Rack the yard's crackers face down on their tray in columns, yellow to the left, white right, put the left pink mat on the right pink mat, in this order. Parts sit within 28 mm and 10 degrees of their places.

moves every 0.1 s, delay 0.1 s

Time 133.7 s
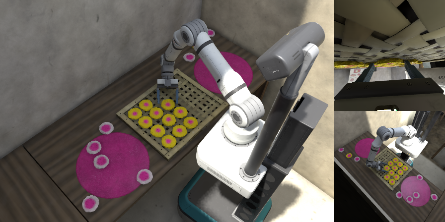C553 R500830516503553415600500504086e527717528

hold
R500498500501500500500
R500494501503500501500
R502487506507500503500
R506481514512501505500
R510480522515502506500
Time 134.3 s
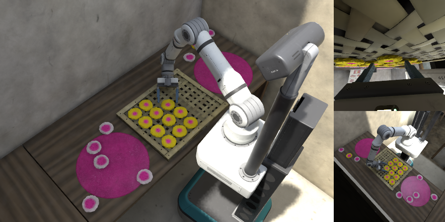C553 R500827518502557418600502504086e528713527

R512483530517503506500
R513488536518504506504
R514491538518504505500
R515493540518504504500
R516494542518504504500
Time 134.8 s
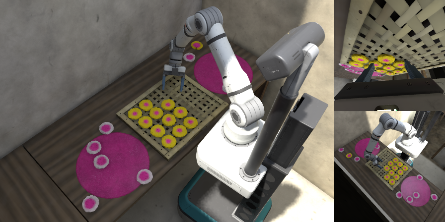C553 R506819534490579439599512500087e541697523

R516495543519503504500
R516496543519502503500
R516497544519502502500
R517498545519502502500
R517498546519502501500
